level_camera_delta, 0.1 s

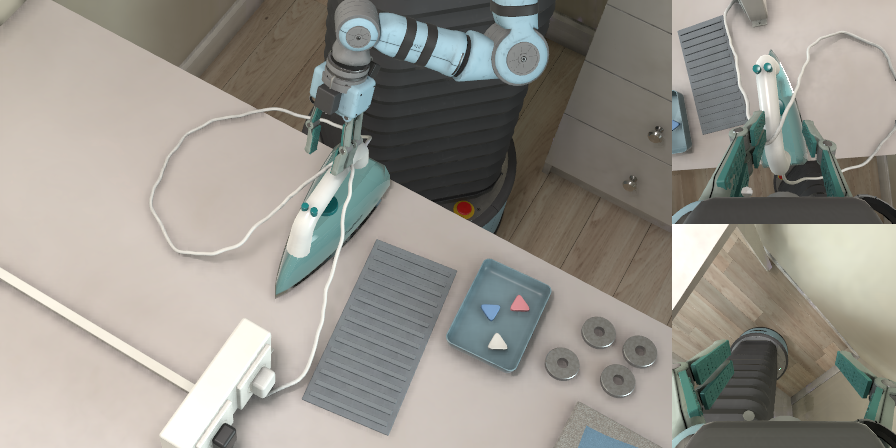R -213 1437 1536, 0 100 0, -24 0 97, 120. L 63 1453 975, -14 94 -31, -79 9 60, 48. Camera 1623, 5 86 50, 100 -5 0

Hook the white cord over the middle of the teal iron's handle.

R500500500 L501493499500500500506
